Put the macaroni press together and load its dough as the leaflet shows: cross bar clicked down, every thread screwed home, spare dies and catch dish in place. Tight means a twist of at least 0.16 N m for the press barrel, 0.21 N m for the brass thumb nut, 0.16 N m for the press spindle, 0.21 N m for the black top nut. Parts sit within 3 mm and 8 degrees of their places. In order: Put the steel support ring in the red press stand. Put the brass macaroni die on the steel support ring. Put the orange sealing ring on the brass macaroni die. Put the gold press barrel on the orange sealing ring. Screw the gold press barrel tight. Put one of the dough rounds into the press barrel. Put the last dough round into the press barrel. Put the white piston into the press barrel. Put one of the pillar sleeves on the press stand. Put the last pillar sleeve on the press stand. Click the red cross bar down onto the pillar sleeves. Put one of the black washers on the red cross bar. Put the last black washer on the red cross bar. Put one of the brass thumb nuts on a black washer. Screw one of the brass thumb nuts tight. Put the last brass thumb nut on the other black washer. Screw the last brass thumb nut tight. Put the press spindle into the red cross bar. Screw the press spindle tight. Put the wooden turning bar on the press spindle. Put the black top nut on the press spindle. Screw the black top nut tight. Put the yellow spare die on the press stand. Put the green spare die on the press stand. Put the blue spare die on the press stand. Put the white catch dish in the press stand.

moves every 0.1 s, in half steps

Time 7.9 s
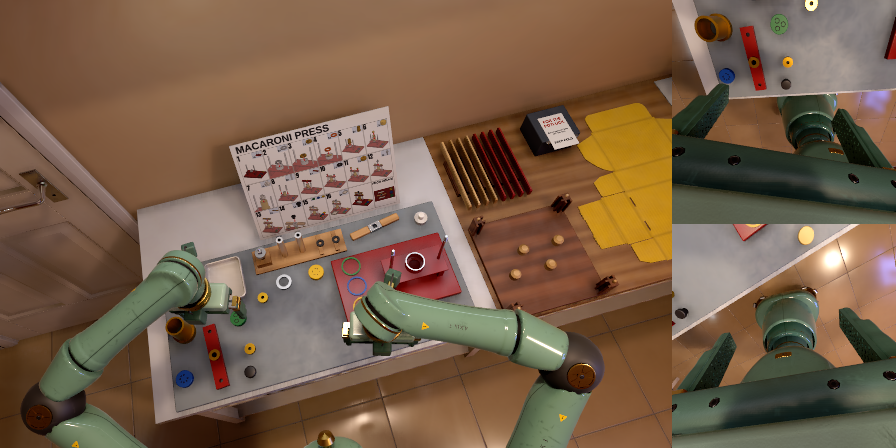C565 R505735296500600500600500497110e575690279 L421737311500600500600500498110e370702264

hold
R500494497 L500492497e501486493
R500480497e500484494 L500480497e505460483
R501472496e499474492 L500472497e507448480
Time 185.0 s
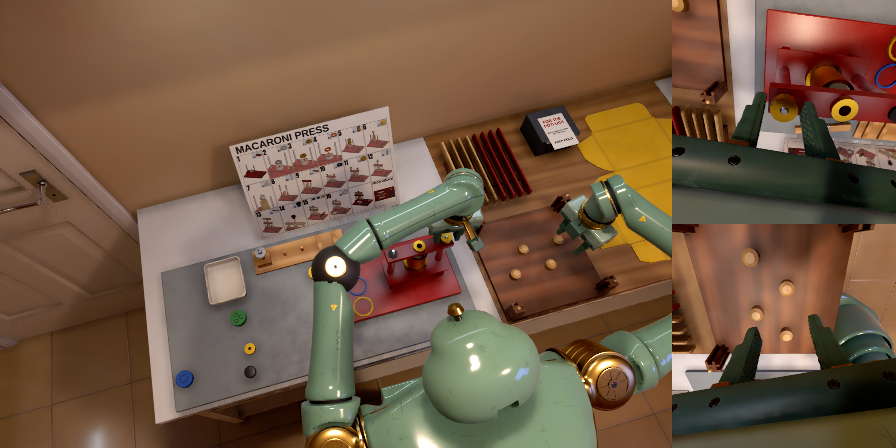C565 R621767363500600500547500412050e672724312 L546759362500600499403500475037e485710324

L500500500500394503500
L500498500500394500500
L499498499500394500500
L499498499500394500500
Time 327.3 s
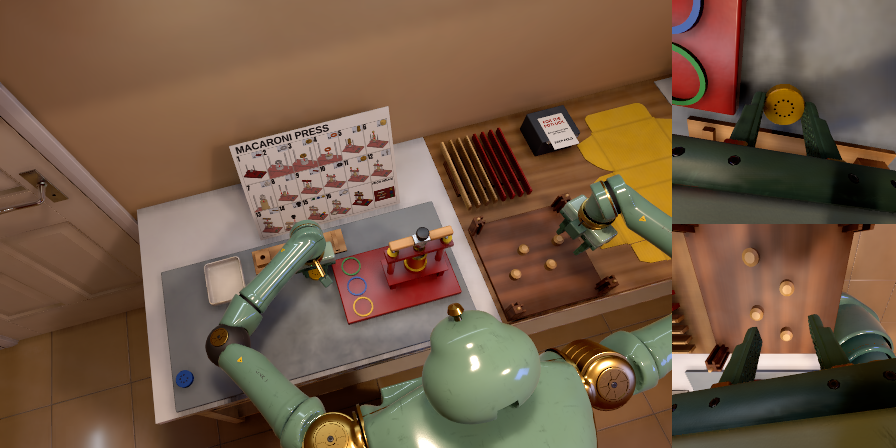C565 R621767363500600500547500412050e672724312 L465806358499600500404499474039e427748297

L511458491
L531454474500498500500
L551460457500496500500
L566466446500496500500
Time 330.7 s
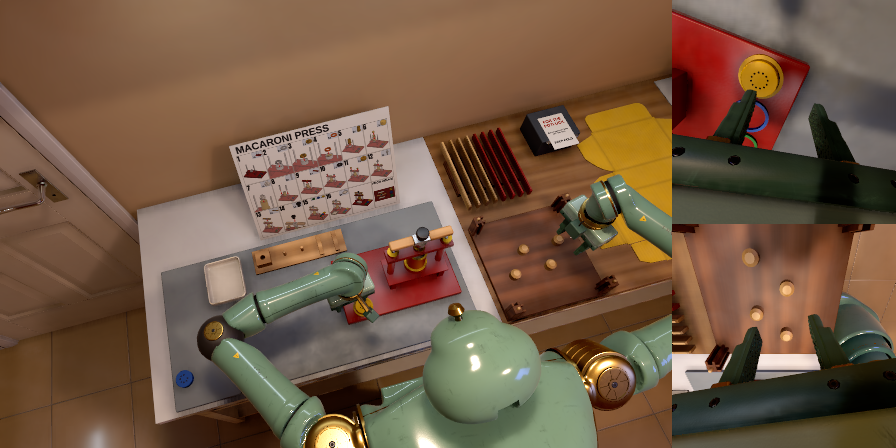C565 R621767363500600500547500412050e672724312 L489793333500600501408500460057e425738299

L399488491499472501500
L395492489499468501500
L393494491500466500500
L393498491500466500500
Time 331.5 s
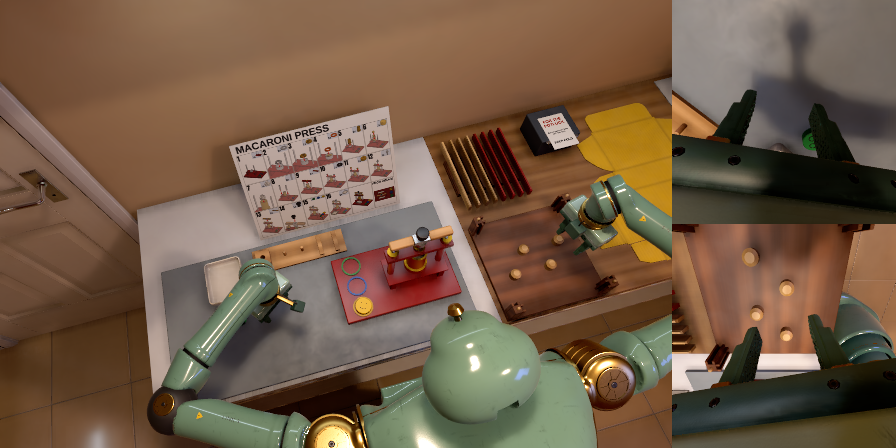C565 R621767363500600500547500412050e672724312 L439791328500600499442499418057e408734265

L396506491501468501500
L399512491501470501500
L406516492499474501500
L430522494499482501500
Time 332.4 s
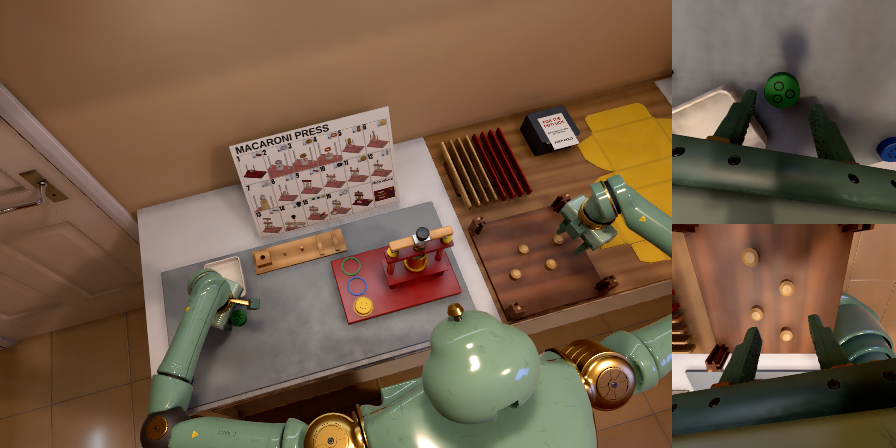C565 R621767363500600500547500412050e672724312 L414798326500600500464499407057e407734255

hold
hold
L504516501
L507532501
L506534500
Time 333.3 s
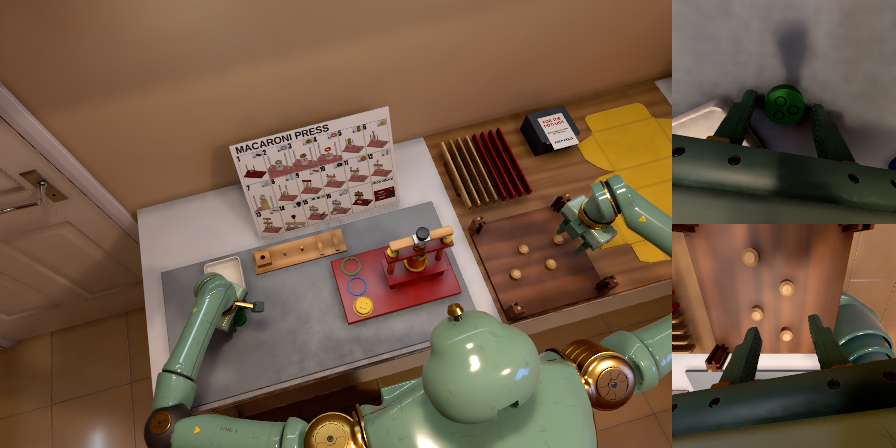C565 R621767363500600500547500412050e672724312 L415805326500600500464499407057e407737256

L500498497501498501470
hold
L500500500500500500500
hold
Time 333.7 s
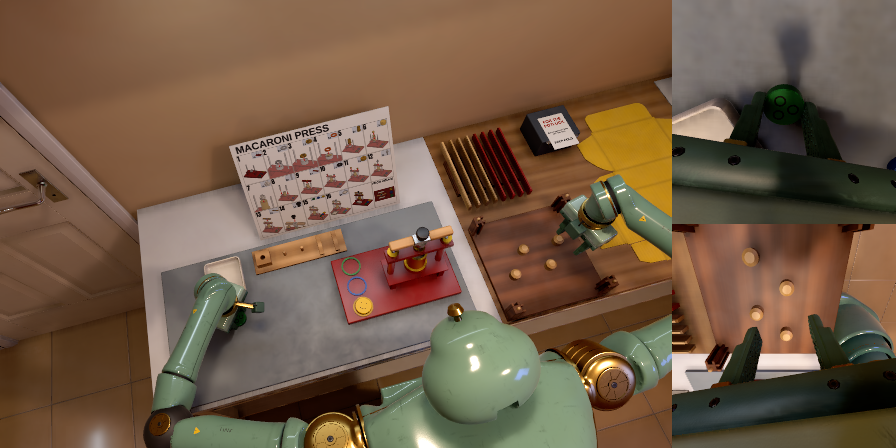C565 R621767363500600500547500412050e672724312 L415805326499600500465500406039e407737256

hold
hold
L506480502
L517462507500498500500
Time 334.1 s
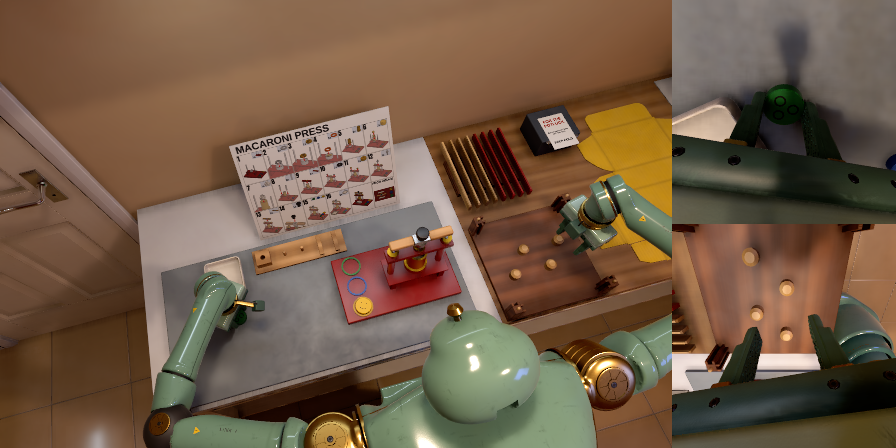C565 R621767363500600500547500412050e672724312 L415803327499600500465500406039e407736256

L545460519500494500500
L571468531500492500500
L586474539500490500500
L590480543499488499500
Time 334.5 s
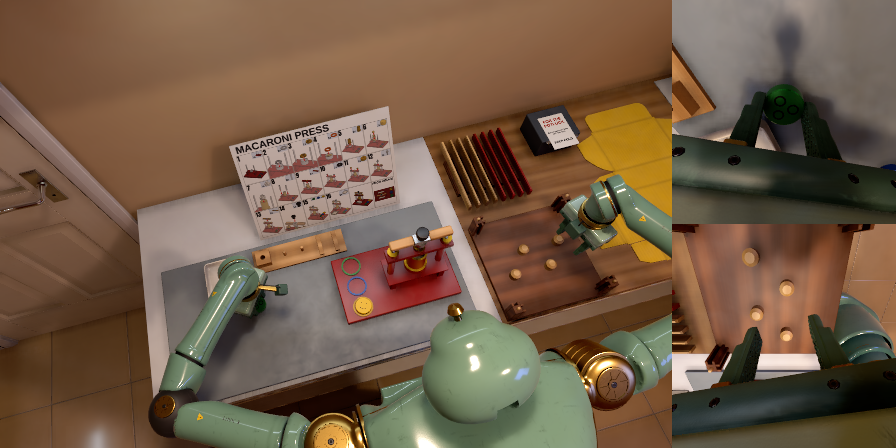C565 R621767363500600500547500412050e672724312 L431796334499600500472500404039e408736264

L595484544499488499500e520496577
L595486544500488500500e525492578
L595486544500486500500
L596488542500486500500
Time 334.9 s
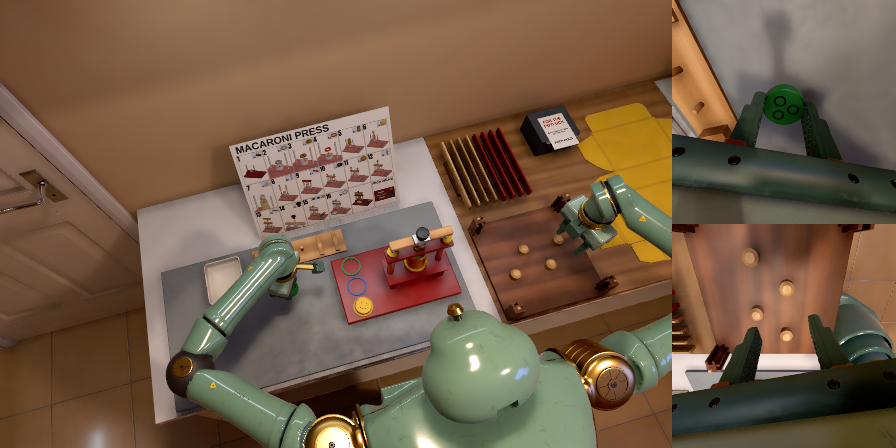C565 R621767363500600500547500412050e672724312 L453793344499600500482499402039e414735282

L593490543501486499500
L593494543501486499500
L595496544500488500500
L595498544500488500500
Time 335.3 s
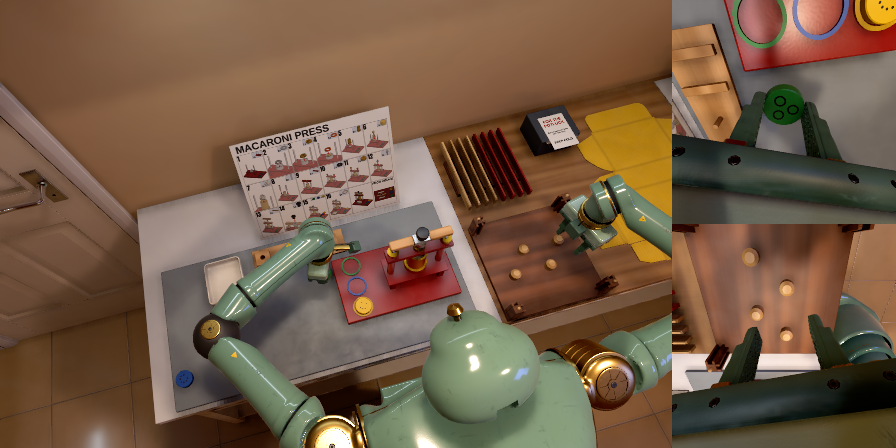C565 R621767363500600500547500412050e672724312 L474792354499600499492499400039e425734299

L590504540503490500500
L580512536503492500500
L554522524501494499500
L526528513501496499500
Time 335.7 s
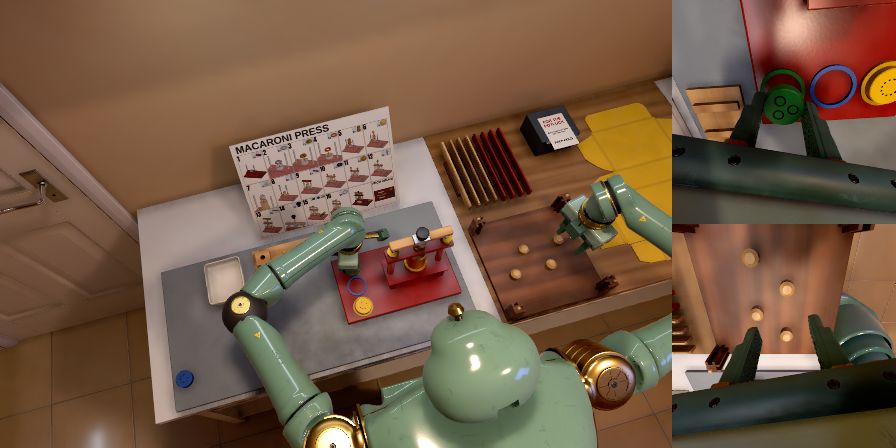C565 R621767363500600500547500412050e672724312 L489796361499600499498499400039e437735311

L509520505
hold
hold
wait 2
L498502496
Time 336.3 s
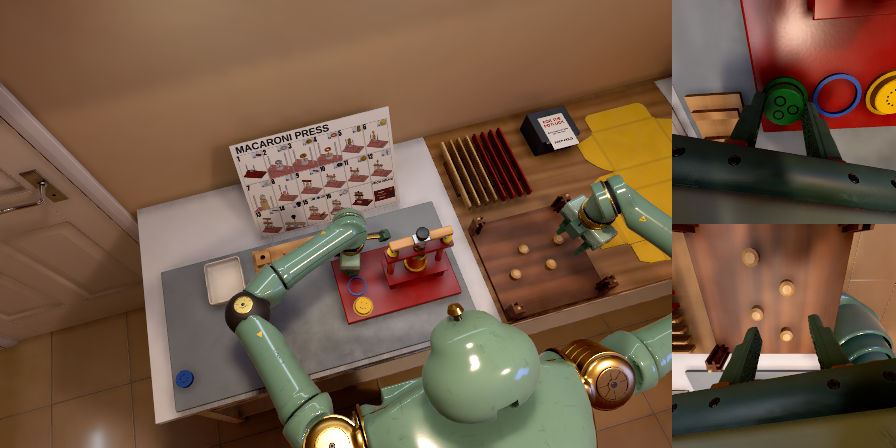C565 R621767363500600500547500412050e672724312 L489798361500600500498500400039e438737311

L498504496
L500506497
L499510499
L500510500
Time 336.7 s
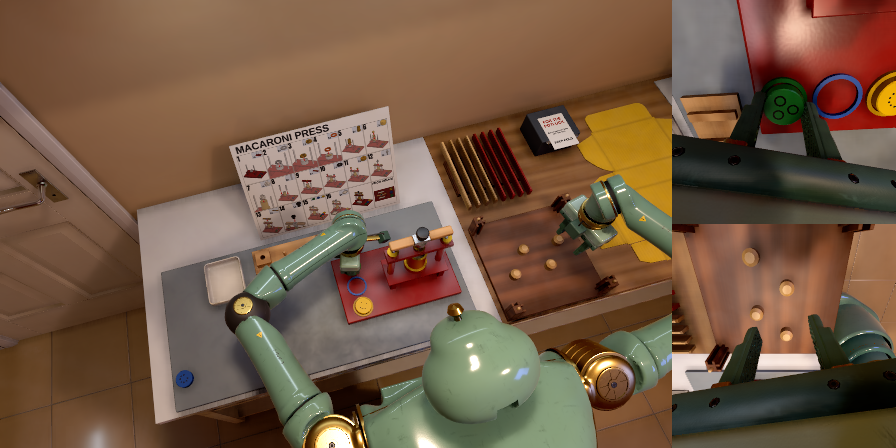C565 R621767363500600500547500412050e672724312 L489800361499600500498500400039e438738311

L500506500
hold
hold
L500498497500500500513
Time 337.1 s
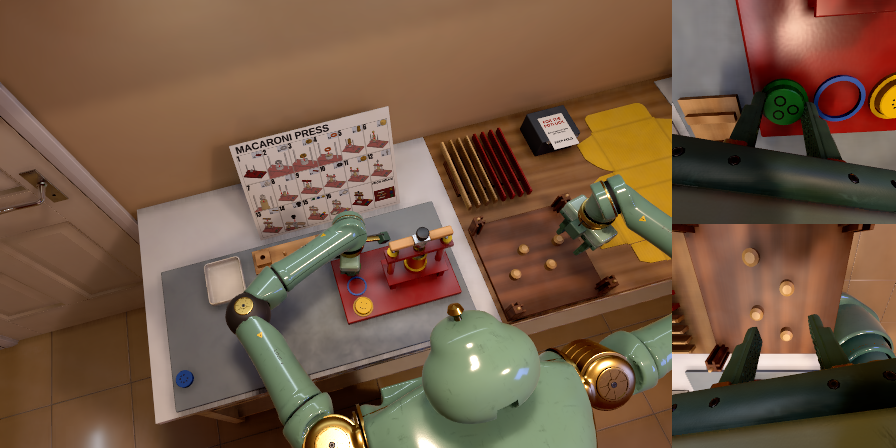C565 R621767363500600500547500412050e672724312 L489800361500600500498500400039e438738311

hold
hold
L499484499
L494464495500500500505
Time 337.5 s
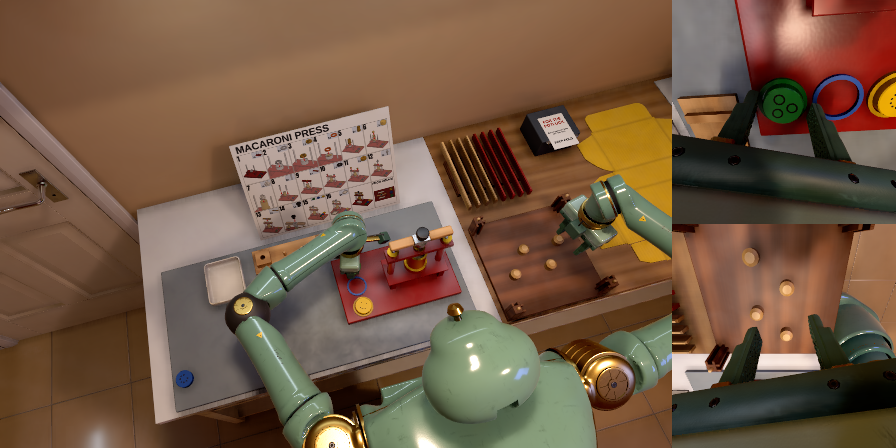C565 R621767363500600500547500412050e672724312 L489799361500600500498500400052e438737311

L472464480
L445474462
L429482448
L419488441
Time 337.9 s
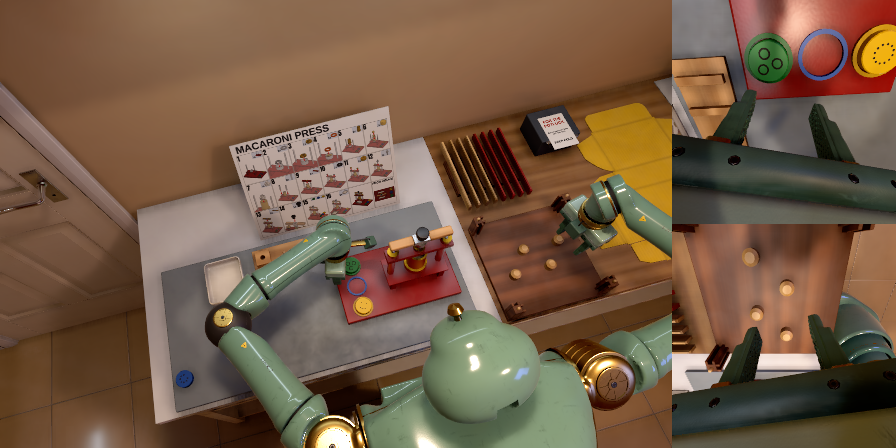C565 R621767363500600500547500412050e672724312 L479793353500600500498500400057e428733302

L416492439
L416494439
L413494439
L413496439
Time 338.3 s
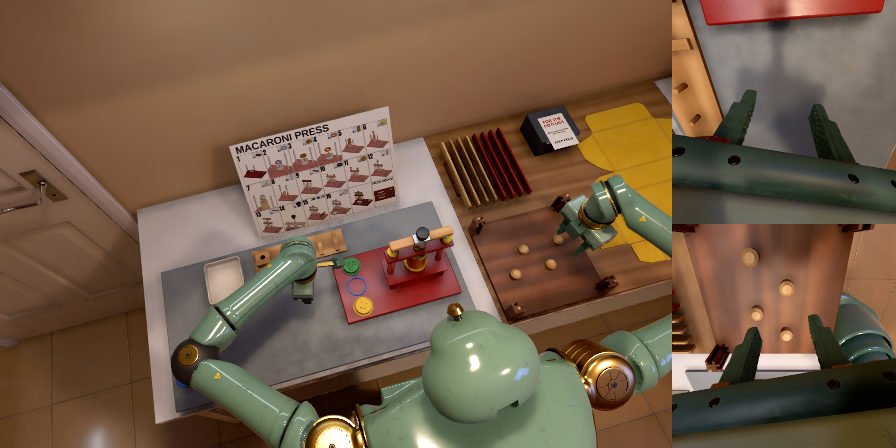C565 R621767363500600500547500412050e672724312 L460791340499600501498501400057e415733284

L414498437
L414498437
L413498439
L413500439
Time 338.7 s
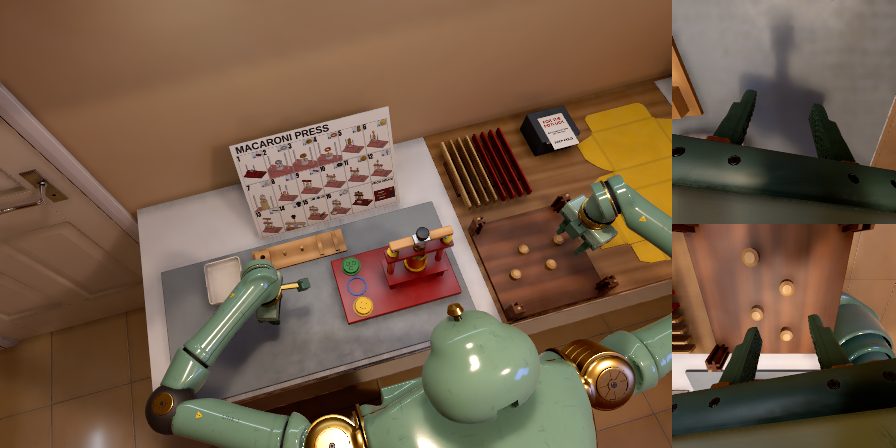C565 R621767363500600500547500412050e672724312 L440791326499600500498500400057e407732263

L416502439500500500500
L416502439
L414502440
L414502440
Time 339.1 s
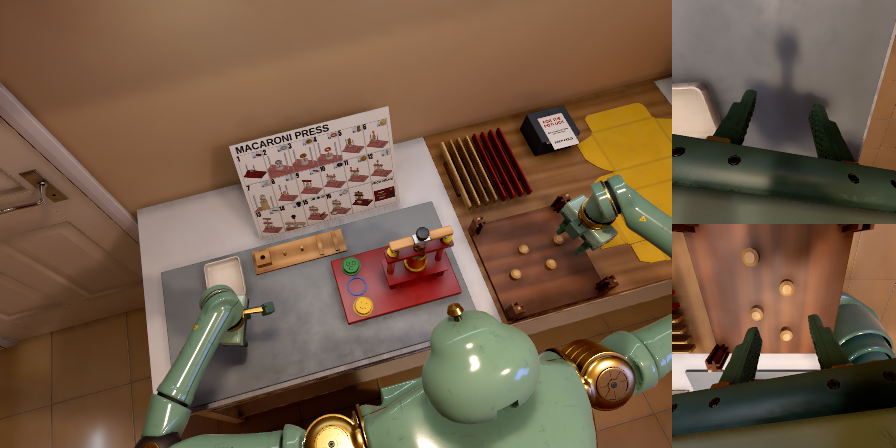C565 R621767363500600500547500412050e672724312 L421791313500600500498500400057e406730243

L414502440
L416504439
L416506439
L414508440
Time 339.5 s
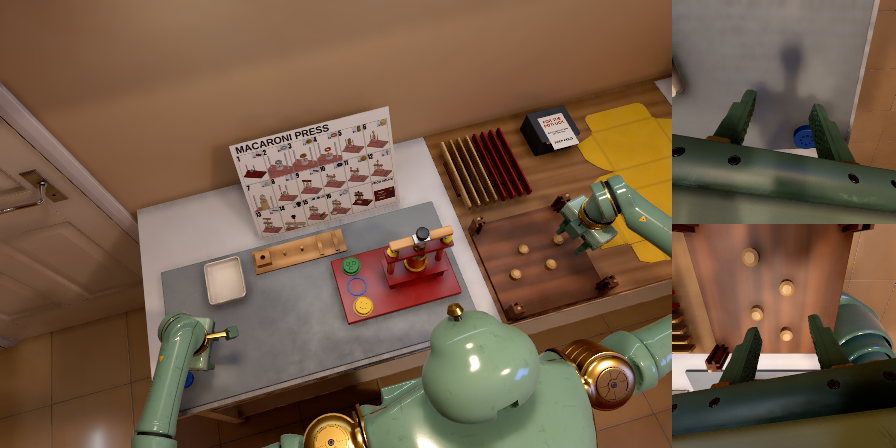C565 R621767363500600500547500412050e672724312 L405792301500600500498500400057e409727228

L419512444
L426516448e508500470
L445520459e506506481
L464524474
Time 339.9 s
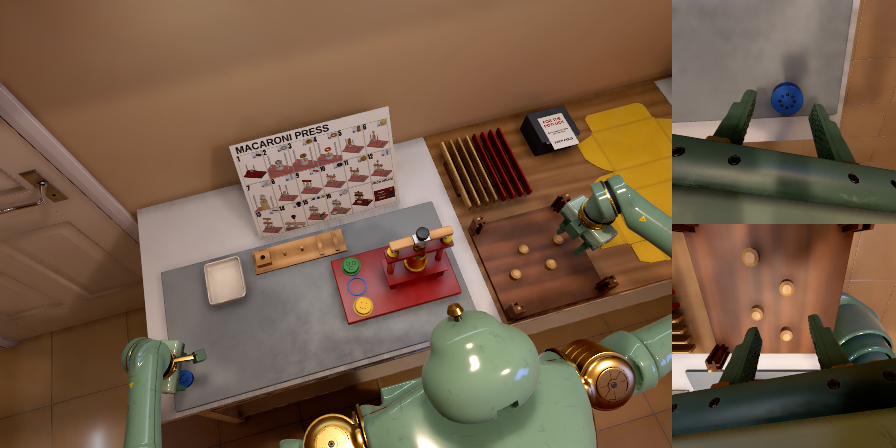C565 R621767363500600500547500412050e672724312 L387796288500600500498500400057e410727222

L482518487
hold
hold
hold
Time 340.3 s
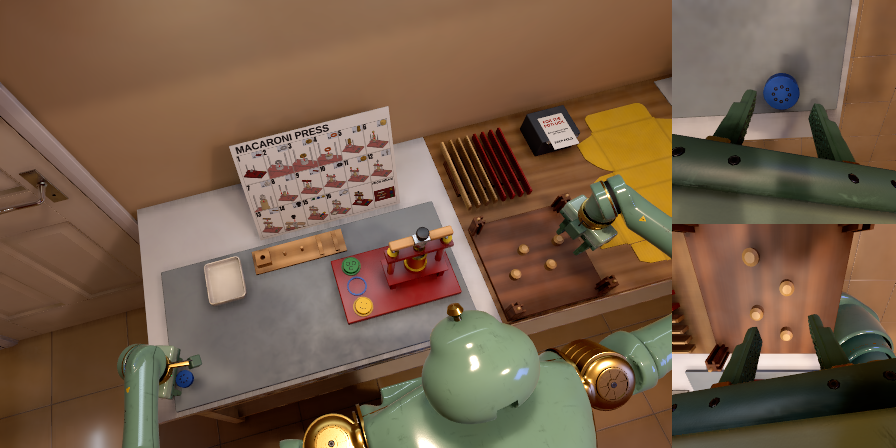C565 R621767363500600500547500412050e672724312 L384798286500600500498500400057e411727222

hold
L503516503
L506532505
L504532504
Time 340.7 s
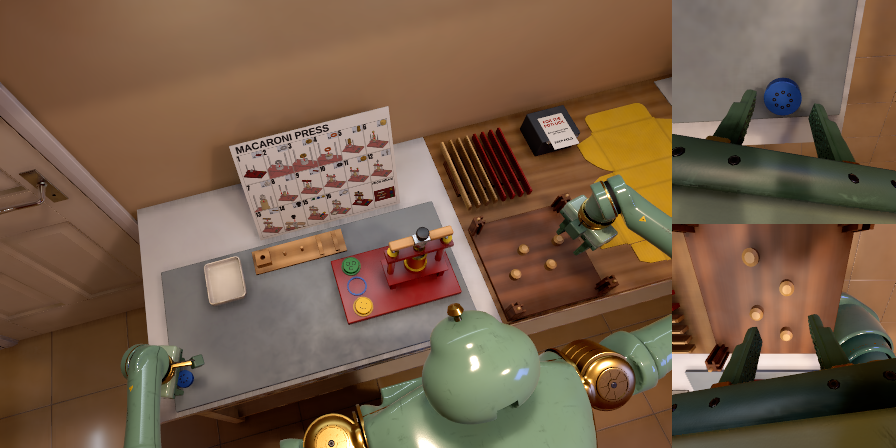C565 R621767363500600500547500412050e672724312 L385802287500600500498500400057e410728223

L501524501
L500512500
hold
hold
L501500499500500500470
